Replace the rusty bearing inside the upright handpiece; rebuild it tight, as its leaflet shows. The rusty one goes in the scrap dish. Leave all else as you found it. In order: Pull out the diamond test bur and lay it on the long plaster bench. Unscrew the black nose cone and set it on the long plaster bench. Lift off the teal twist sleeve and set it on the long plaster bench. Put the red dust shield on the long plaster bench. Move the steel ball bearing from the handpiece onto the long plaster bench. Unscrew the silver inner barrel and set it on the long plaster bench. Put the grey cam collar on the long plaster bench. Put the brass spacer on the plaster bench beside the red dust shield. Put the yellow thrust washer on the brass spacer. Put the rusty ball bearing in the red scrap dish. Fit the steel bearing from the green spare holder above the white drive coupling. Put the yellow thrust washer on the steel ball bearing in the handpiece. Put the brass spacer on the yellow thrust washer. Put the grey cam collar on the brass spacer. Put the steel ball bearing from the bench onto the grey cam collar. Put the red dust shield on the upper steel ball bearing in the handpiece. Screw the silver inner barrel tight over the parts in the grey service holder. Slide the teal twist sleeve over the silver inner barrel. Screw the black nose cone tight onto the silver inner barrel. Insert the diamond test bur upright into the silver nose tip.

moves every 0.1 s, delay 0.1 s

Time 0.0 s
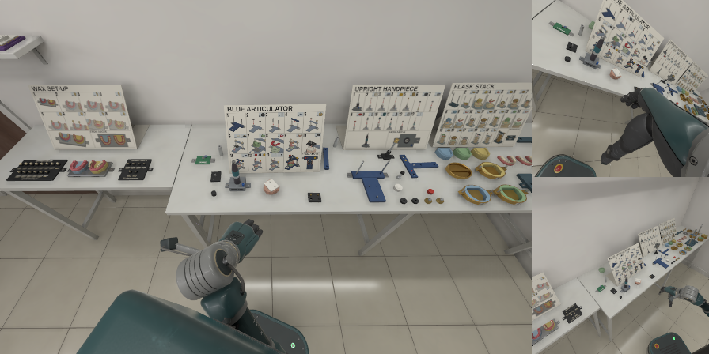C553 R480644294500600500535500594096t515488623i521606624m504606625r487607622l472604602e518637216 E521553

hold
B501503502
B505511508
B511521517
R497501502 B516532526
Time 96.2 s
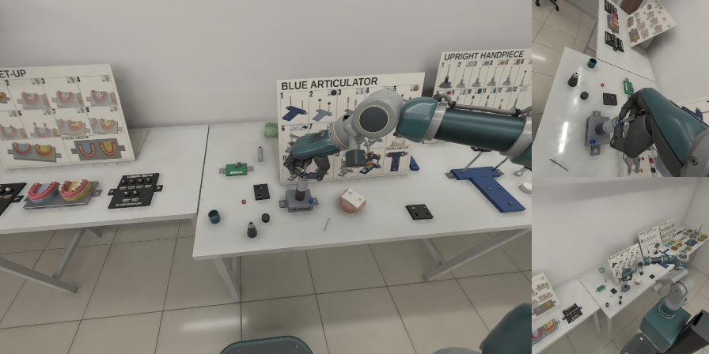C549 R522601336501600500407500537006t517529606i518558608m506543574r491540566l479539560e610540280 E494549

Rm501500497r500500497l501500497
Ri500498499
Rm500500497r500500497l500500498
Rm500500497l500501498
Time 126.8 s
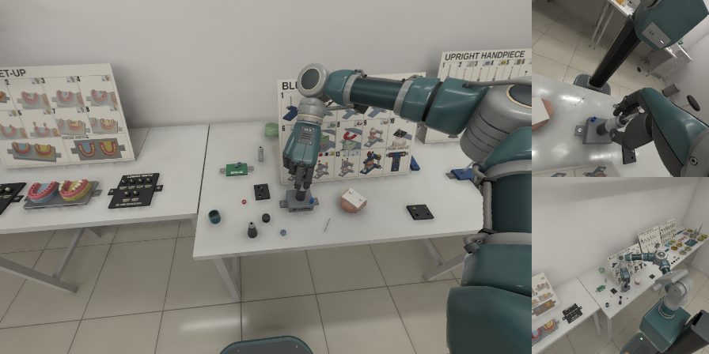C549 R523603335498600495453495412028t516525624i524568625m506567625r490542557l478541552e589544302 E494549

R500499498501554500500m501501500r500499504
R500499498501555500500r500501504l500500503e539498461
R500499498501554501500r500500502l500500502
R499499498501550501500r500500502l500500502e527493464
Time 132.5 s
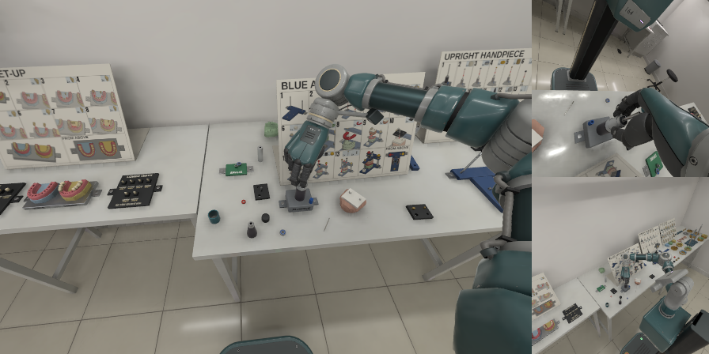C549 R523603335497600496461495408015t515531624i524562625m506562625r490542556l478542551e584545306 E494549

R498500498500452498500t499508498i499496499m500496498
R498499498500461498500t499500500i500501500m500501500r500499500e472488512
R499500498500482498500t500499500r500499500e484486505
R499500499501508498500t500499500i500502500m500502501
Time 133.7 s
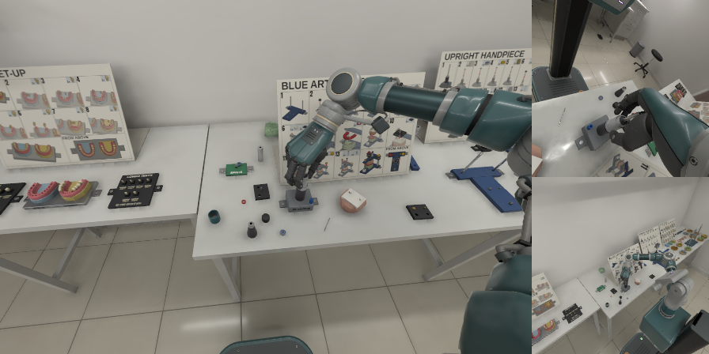C549 R523603335497600497418495444029t515524624i524568625m506569626r490540562l479539556e597543295 E494549

R500499498501551501500r500500502
R499499499501545501500t500501500r500500502e521495470
R499499499500541500500r500500502l501500501
R499499498500537500500e508488483
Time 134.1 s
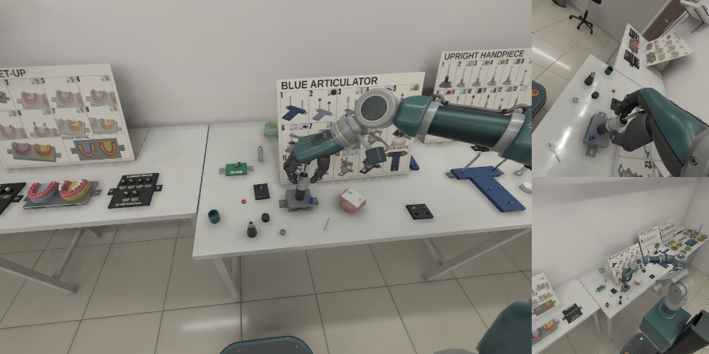C549 R523603335495600500401495515030t515524624i523569625m506569626r490540564l478539558e609541281 E494549

R499500498501533500500
R498499498501531500500l500500501e503497493
R498499498500532500500e503509498
R499500499500535500500
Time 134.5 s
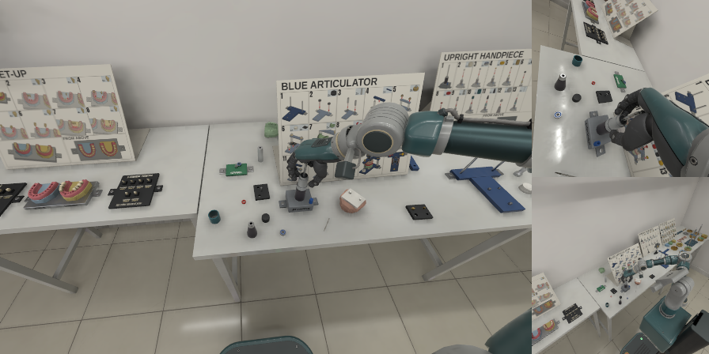C549 R523603335497600503421496561029t515525624i523569625m506569626r490540566l479539559e611537276 E494549

R499499499501536500500
R498498500501539500500
R498499500500543500500
R498499500500547500500e468485536
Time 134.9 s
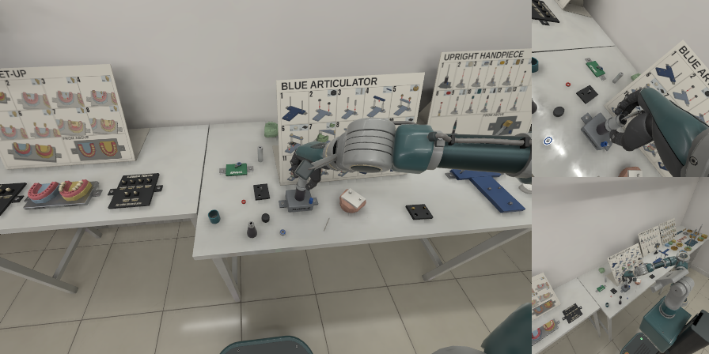C549 R523603335499600504471495596029t515525624i523569625m506569626r490540566l479539560e606538284 E494549

R498500500500551499500
R498499500500554499500e450484543
R498500499500554499500
R499499499500554499500t500503500i500497500m500496499e451495533
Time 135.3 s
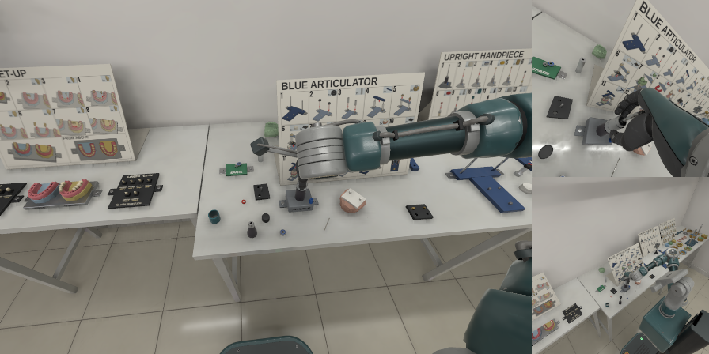C549 R523603335501600505544495590029t515525624i523569625m506569626r490540566l479539560e587532300 E494549

R499500499499554499500t500502500i500499500m500498499e453488525
R499500499499552499500t500499500i501500500m500499500e454479516
R499499498499543499500t500504500i500496500m500496500e461476508
R499499498499531499500i500496500e474484504
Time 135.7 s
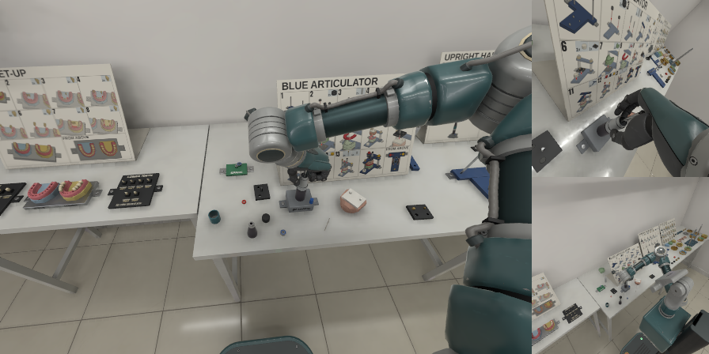C549 R523603335504600503591495542025t515527624i523568625m506567625r490540566l479539560e572527307 E494549

R499499499499516500500t500504500i500496500m500495500
Rt500499500i500496500m500496500
Ri500496500m501500500
Ri500495500
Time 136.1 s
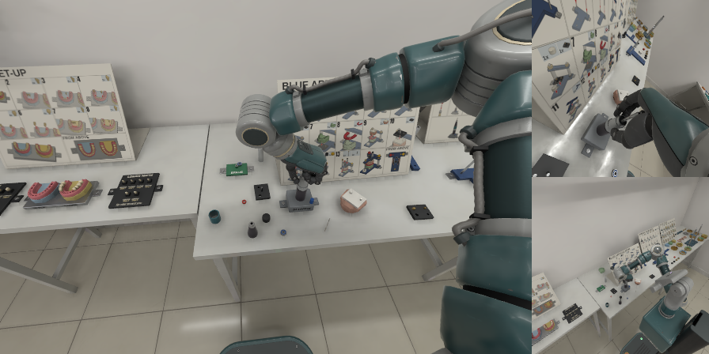C549 R523603335505600501599495514020t515528624i524563625m506562626r490540566l479539560e566523308 E494549

Rt500503499i500499499m500498499
Rt501510498i499497498m499495498r500500498l500500498
R499500499500496499500t501513497i499495498m499493498r500500497l501500497
R499499498500485499500
R500499498501473500500r500500497l501501497
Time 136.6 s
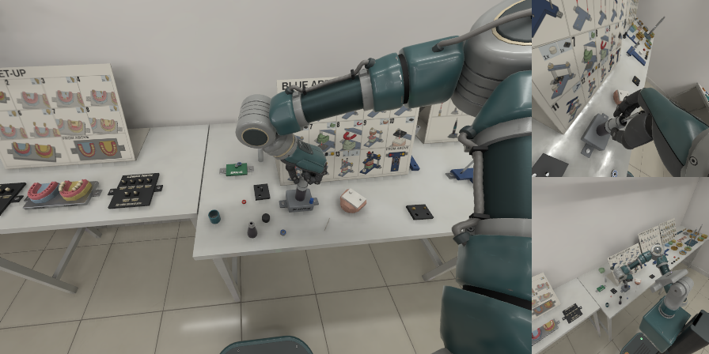C549 R523603335506600500598495517017t515530624i524562625m506562625r490540564l479539558e566523308 E494549

R500499499500459501500r500500497e524492486
R500499499500450500500i499494498l500500498
R500499498500447500500t499513496i499494498m500494497r500500497l500500498
R499499498500446500500t499515496i499493498m500493497l500500498
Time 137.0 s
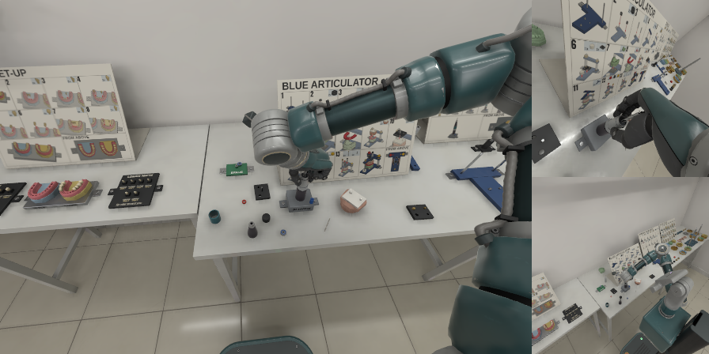C549 R523603335504600503575495566016t516530624i524562625m506561625r490540561l479540555e575521303 E494549

R500499499501446500500r500501497l500501498e559523466
R500499499501447500500l500501498
R500499499500449500500m500492497r500501498l500501498
R500499499500451501500t499515495r500501498e539519460
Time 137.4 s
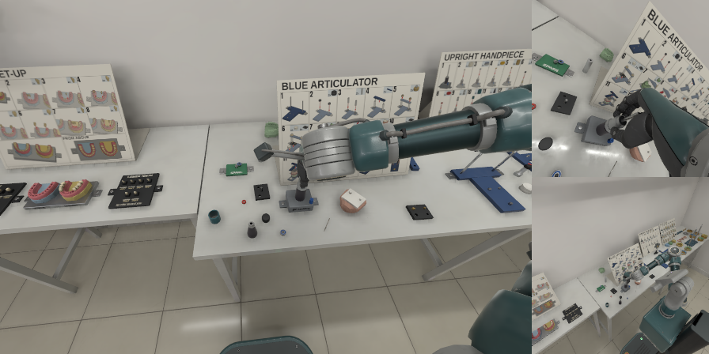C549 R523603335501600505495496600016t516531624i524562625m506561625r490541558l478541552e602530286 E494549

R500499499500458501500
R500499499500464501500
R500499499500467501500i498492497m500491496r499502499l500501499
R500499499500468501500
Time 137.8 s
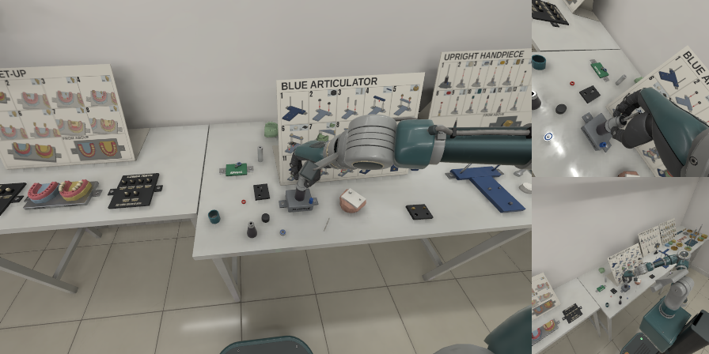C549 R523603335498600504439496579016t515531624i524562625m506562626r490542556l478541551e610534276 E494549

R500499500500469500500e506517498
R500499500500470500500e504524503
R500499500499468501500e502527507
R500499500499463500500e497528514
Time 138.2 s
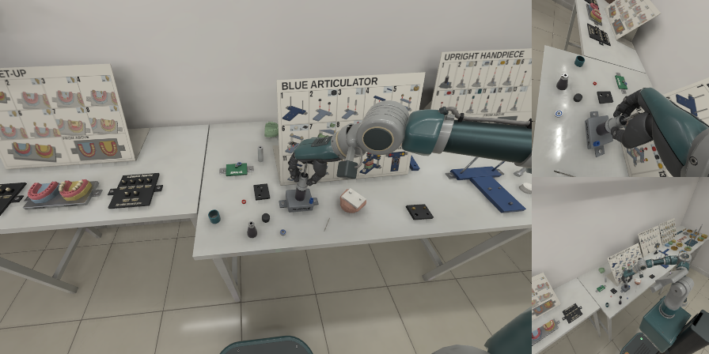C549 R523603335497600503413496549016t515531624i524562625m506562625r490543555l478542551e611539276 E494549

R500499500500459500500
R500499500500454500500
R499499500499449500500
R499499500499446500500t499513496
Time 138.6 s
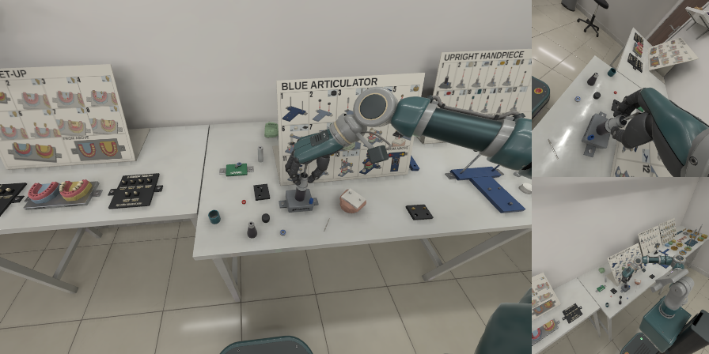C549 R523603335496600500400496491016t515531624i524562625m506562625r490543555l478542551e607548285 E494549

R499498500499445500500
R499498499500445499500e459500537
R498498499500446499500e456492534
R498498499500446499500
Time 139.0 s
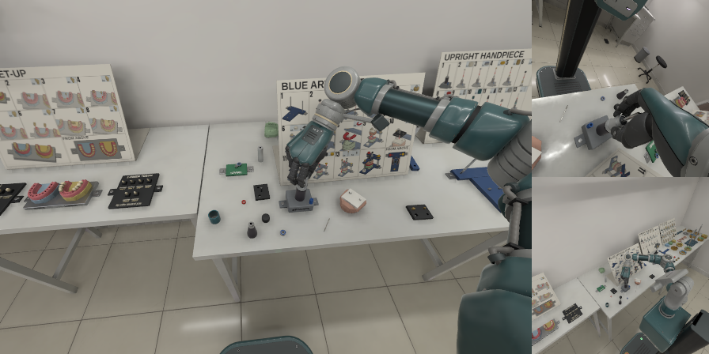C549 R523603335496600497437495423016t515531624i524562625m506562625r490543555l478542551e593550300 E494549

R498498499500446498500e460495524
R498498499500452498500e464485518
R499498499500462498500e471476511
R499498499500477498500e482481505
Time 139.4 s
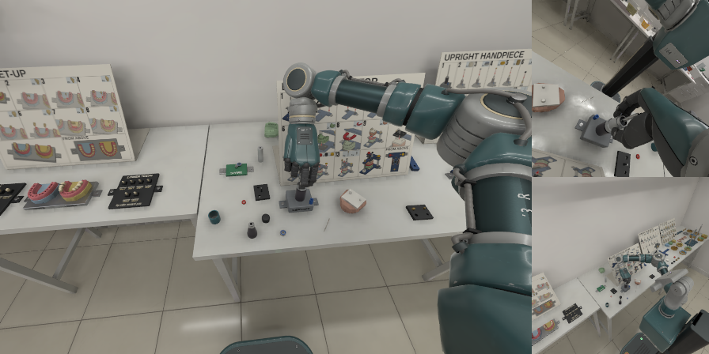C549 R523602335500600495514495401016t514530624i524561625m506562625r490543555l478542551e574543310 E494549

R499499499500491499500t500515495i499494498
Rt499511497i499496499m500493497
Rt499509497
R499499499500500499500
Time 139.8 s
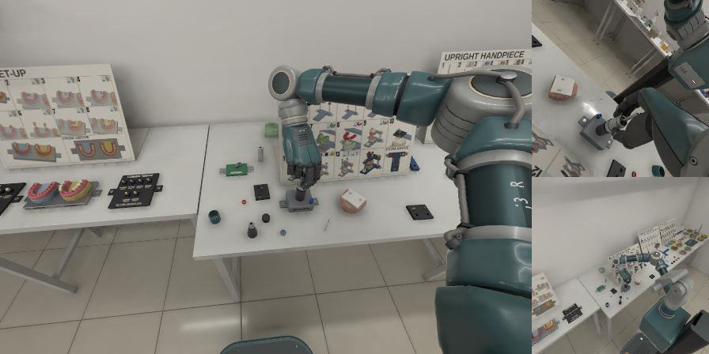C549 R523602335501600495528495404016t513530624i524561625m506562625r490543555l478542551e573541311 E494549

R499498499
R499497499t501510497
R500495499
R500494499
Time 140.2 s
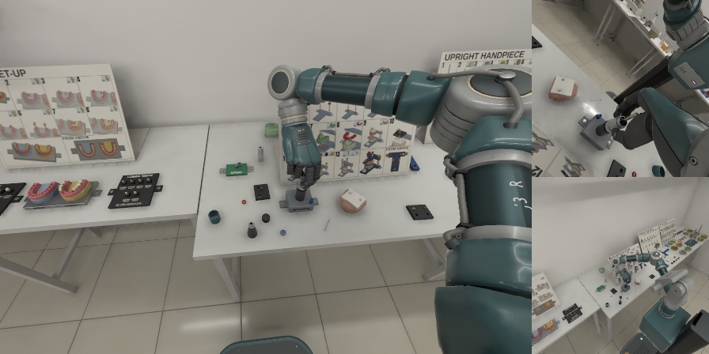C549 R523602335502600495528495404017t513530624i523561625m506562625r490543555l478542551e572541311 E494549

R499494499
hold
hold
hold
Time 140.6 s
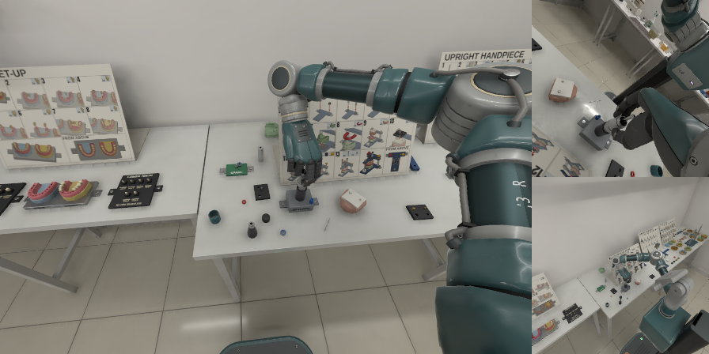C549 R523600335502600495528495404017t513530624i523561625m506562625r490543555l478542551e572540311 E494549

R500497499500512500500e505497497
R500493499500526500500
R500487499500539500500
R500484498500548500500e532498482
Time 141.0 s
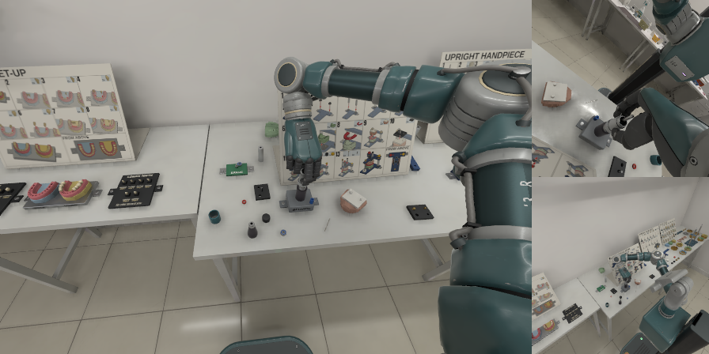C549 R523599335501600495510495401017t514530624i523561625m506562625r490543555l478542551e575539310 E494549

R500483498500552500500t501512497m500492497e537494476
R500482498501553500500t502514496m500492496e539493471
R500481499501554501500t502516496i499494499m500491496e541495466
R500481498500552501500e538494464
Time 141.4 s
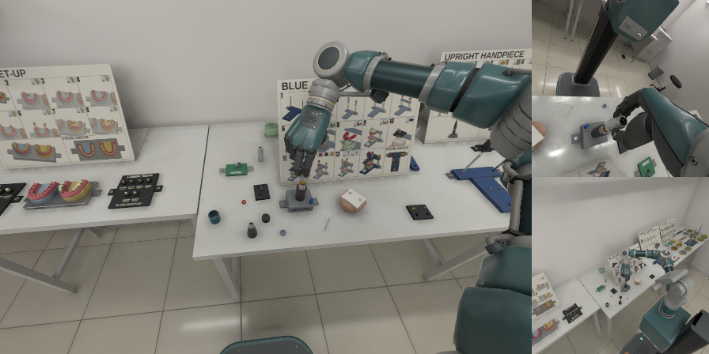C549 R523592335498600496440496420016t514530624i523561625m506562625r490543555l478542551e590537300 E494549

R499482498500543501500i499494498
R498483499501532501500m499491496
R499487499500518500500
R499491499500507500500t500510497i499497499m499493497
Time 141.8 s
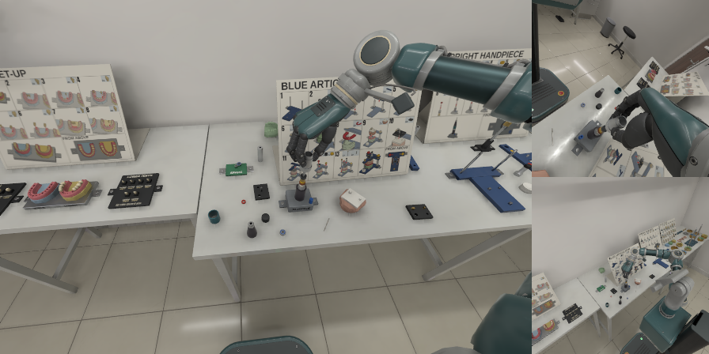C549 R523584335495600498404495471016t514530624i524561625m507561625r490543555l478542551e602535287 E494549

R499492499
R499490499
R499487498
R500486498
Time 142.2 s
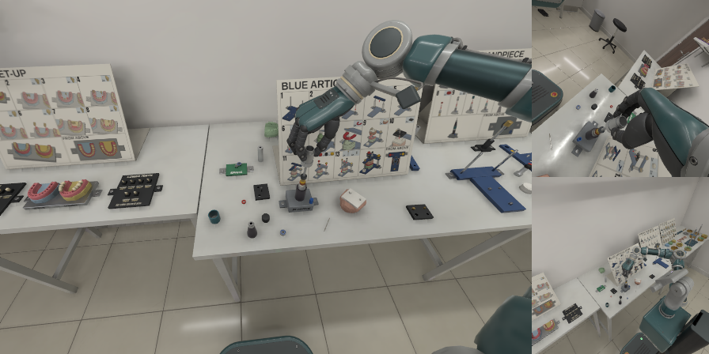C549 R523580335495600499403495478016t514530624i523561625m506561625r490543555l478542551e603534286 E494549

R502490497500502500500e502495495
R505496496500505500500
R512503492500510500500
R519509489500515500500
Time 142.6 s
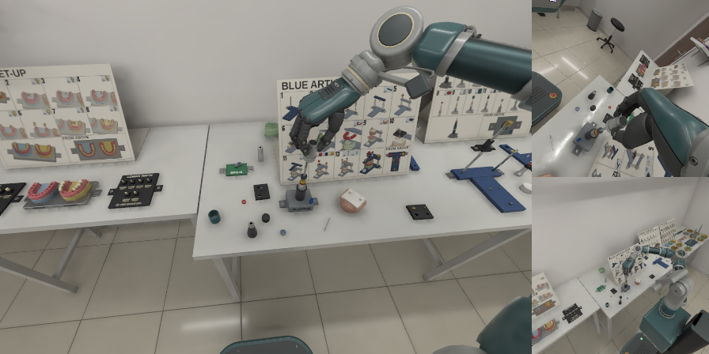C549 R525577334495600499402495483016t514530624i523561625m506561625r490543555l478542551e606533281 E494549

R522512487501518500500
R522515487500519500500t500512497
R521519487500518500500t501513496i500495499m500492497
R521525487500518500500t501515495
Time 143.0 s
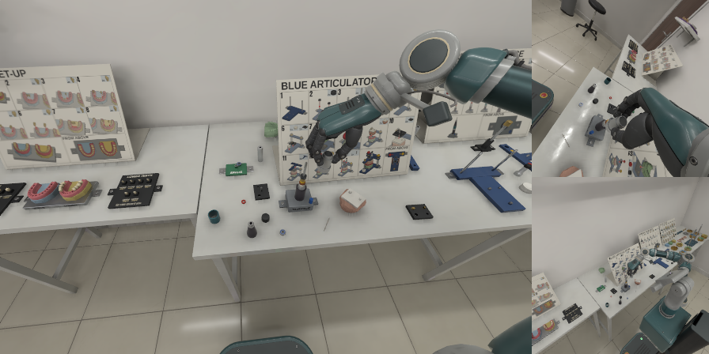C549 R534583329495600500401495509016t514530624i523561625m506561625r490543555l478542551e616541268 E494549

R521526487500518500500t501516495i499494498m500491496
R522525487500519499500
R522526487500519499500
R522528487500518500500
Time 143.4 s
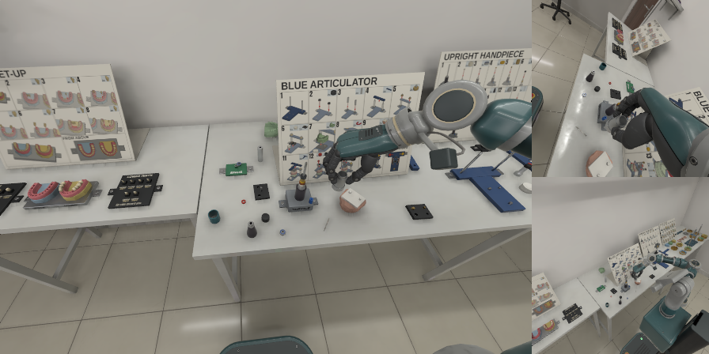C549 R543593325495600501406495533016t514531624i524561625m506562625r490543555l478542551e621549257 E494549

R521533487500518500500t500512497i499495499m500492497
R520536488501517500500t500509498i499496499m500493497
R515533490500512499500
R508527494500507499500t500512497m500492497
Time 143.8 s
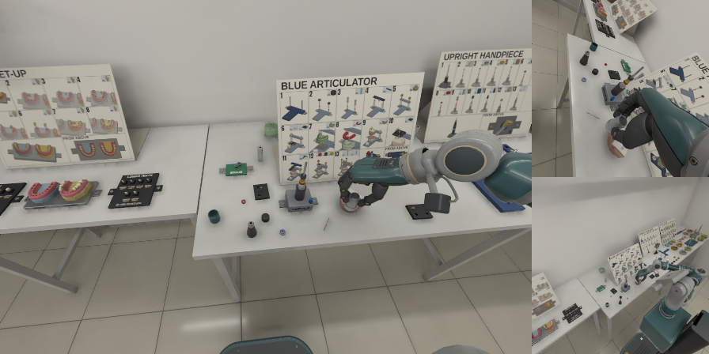C549 R552607320495600503418495557016t514530624i524561625m506562625r490543555l478542551e624560242 E494549

R503520498t501514496i499495499
R501515499500501500500t500511497i500497499m500493497
R500512499
R499512499
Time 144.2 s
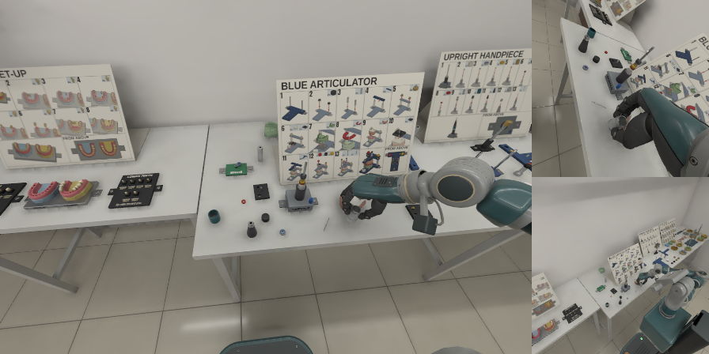C549 R555617319496600503422495562016t514530624i523561625m506562625r490543555l478542551e624562238 E494549

R499510499
R499507499
R499505499
R498504499t500508498i499498499m500495498
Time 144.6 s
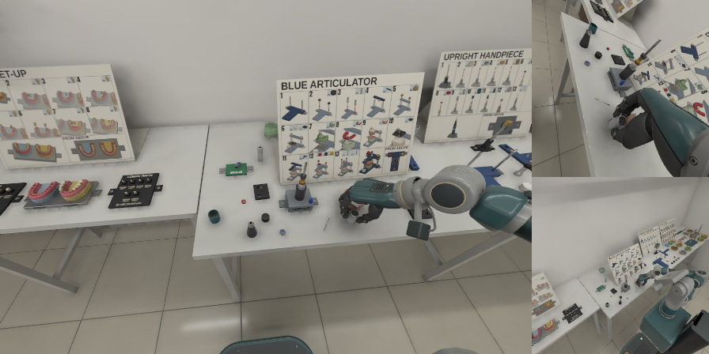C549 R555621319496600503422495562016t514530624i524561625m506562625r490543555l478542551e624561239 E494549

Rt500503499i500499499m500498499
R499501499t500499500i500501500m500501500
Rt500499500i500501500m500501500
Rt500498500i500502500m500502500
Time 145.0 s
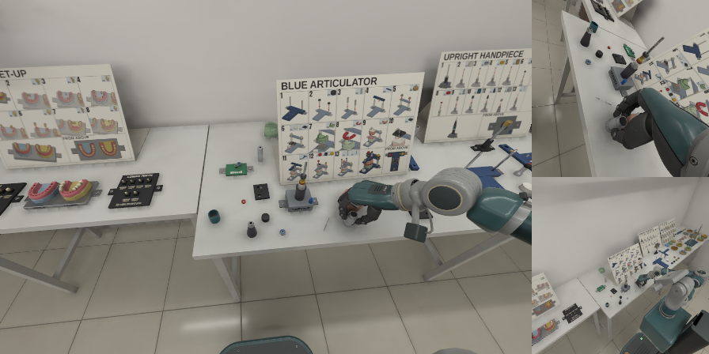C549 R555622319496600503422495562018t514529624i524562625m506562625r490543555l478542551e624561239 E494549

Rt500497500i500503500m500502500
Rt500496500i500504500m500504500
Rt500498500i500504500m500504500r500499501l500499501
R499497499r500498504l500498503
